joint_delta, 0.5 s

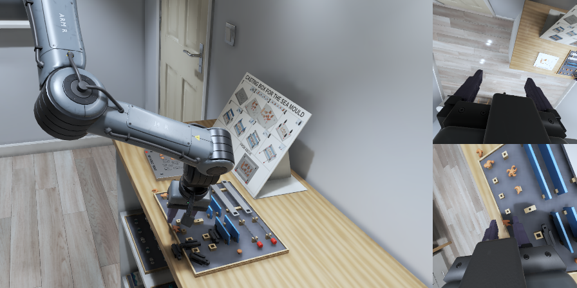R joints -8 52 -11 84 -74 -12 6, 280 -387 52, -8 42 -90, 96 -22 -18, 34. L joints 153 49 -142 106 -83 35 131, 440 374 555, 0 0 -100, 0 -100 0, 94. Torso joints 725. Base. Camera -6 -1152 665, 39 81 -44, 91 -40 8

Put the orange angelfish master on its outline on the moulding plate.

R506493484487514497491494 B500500500
